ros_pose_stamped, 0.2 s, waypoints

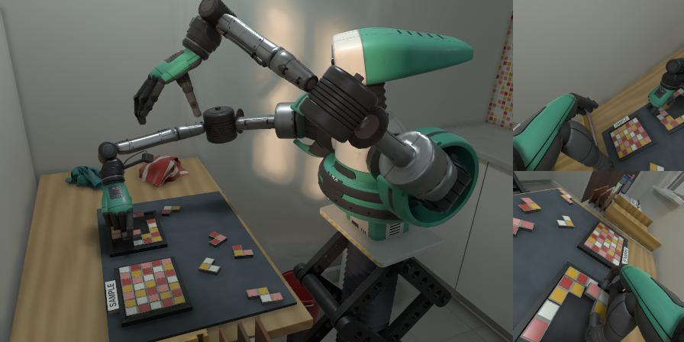R 584 -256 42, -8 1 -100, 3 100 0, 27, tips 16 18 107, 16 76 108, 7 45 63, -10 42 56, -22 41 51. L 490 -87 407, 0 0 -100, -100 0 0, 96, tips 15 12 123, 21 -106 124, 4 -106 125, -13 -107 122, -28 -104 102. Base. Camera 652 770 648, -36 -85 -39, -92 38 2
right_pose: {position: {x: 0.5843, y: -0.2556, z: 0.0419}, orientation: {x: -0.017, y: -0.999, z: -0.002, w: 0.042}}
right_gripper: {position: 0.0272}
right_thumb: {thumb_x: 0.0163, thumb_y: 0.0185, thumb_z: 0.1072}
right_index: {index_x: 0.0160, index_y: 0.0763, index_z: 0.1079}
right_middle: {middle_x: 0.0066, middle_y: 0.0451, middle_z: 0.0630}
right_ring: {ring_x: -0.0097, ring_y: 0.0420, ring_z: 0.0561}
right_little: {little_x: -0.0217, little_y: 0.0414, little_z: 0.0511}
left_pose: {position: {x: 0.4900, y: -0.0869, z: 0.4070}, orientation: {x: 0.708, y: -0.706, z: -0.001, w: 0.001}}
left_gripper: {position: 0.0960}
left_thumb: {thumb_x: 0.0151, thumb_y: 0.0120, thumb_z: 0.1231}
left_index: {index_x: 0.0211, index_y: -0.1057, index_z: 0.1242}
left_middle: {middle_x: 0.0040, middle_y: -0.1062, middle_z: 0.1253}
left_ring: {ring_x: -0.0125, ring_y: -0.1069, ring_z: 0.1215}
left_little: {little_x: -0.0281, little_y: -0.1044, little_z: 0.1022}
base: {forward: 0.0000, left: 0.0000, turn_left: 0.000}

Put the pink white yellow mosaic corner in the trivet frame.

right_pose: {position: {x: 0.5869, y: -0.2607, z: 0.0415}, orientation: {x: -0.001, y: -0.999, z: 0.005, w: 0.041}}
right_gripper: {position: 0.0118}
right_thumb: {thumb_x: 0.0166, thumb_y: 0.0278, thumb_z: 0.1040}
right_index: {index_x: 0.0175, index_y: 0.0650, index_z: 0.1040}
right_middle: {middle_x: 0.0066, middle_y: 0.0444, middle_z: 0.0630}
right_ring: {ring_x: -0.0098, ring_y: 0.0419, ring_z: 0.0562}
right_little: {little_x: -0.0214, little_y: 0.0414, little_z: 0.0511}
left_pose: {position: {x: 0.4894, y: -0.0871, z: 0.4072}, orientation: {x: 0.708, y: -0.707, z: -0.001, w: 0.001}}
base: {forward: -0.0002, left: 0.0002, turn_left: 0.000}
